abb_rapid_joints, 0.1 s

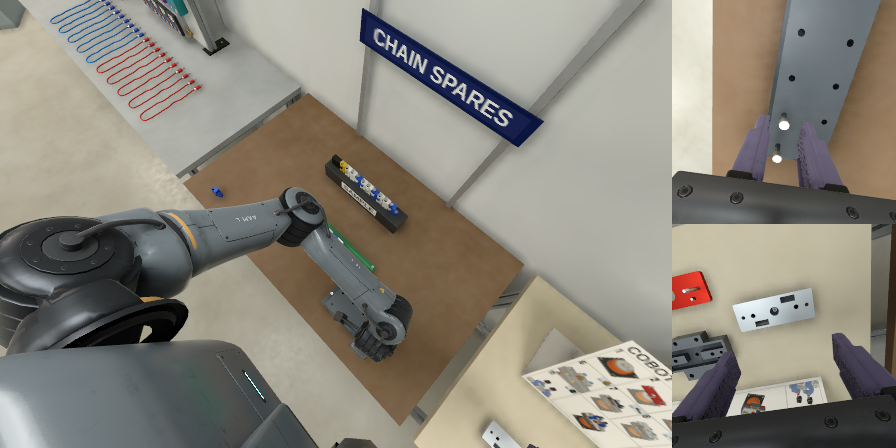R joints -59 123 1 107 -26 2 127, 340 -486 187, 0 0 -100, 0 100 0, 94. L joints 46 6 -100 89 -73 -43 81, 244 -31 70, 0 0 -100, 100 3 0, 30. Torso joints 674. Base. Head 47 69. Camera 198 41 921, 25 27 -93, 73 -68 0
T_ROB_R: MoveAbsJ [-58.8,123.4,0.5,106.8,-26.2,1.6,127.1], vmax, fine, tool0;
T_ROB_R: g_MoveTo 94.0;
T_ROB_L: MoveAbsJ [46.1,6.2,-99.8,88.7,-72.9,-43.1,81.2], vmax, fine, tool0;
T_ROB_L: g_MoveTo 30.4;
Set_torso [673.8];
Set_base [0.0,0.0,0.0];
Set_head [46.9,68.7];

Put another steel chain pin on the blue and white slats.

T_ROB_R: MoveAbsJ [-58.7,123.4,0.5,106.8,-26.2,1.6,127.0], vmax, fine, tool0;
T_ROB_L: MoveAbsJ [46.6,5.8,-101.6,87.7,-70.7,-42.3,80.0], vmax, fine, tool0;
Set_base [0.0,-0.1,0.0];
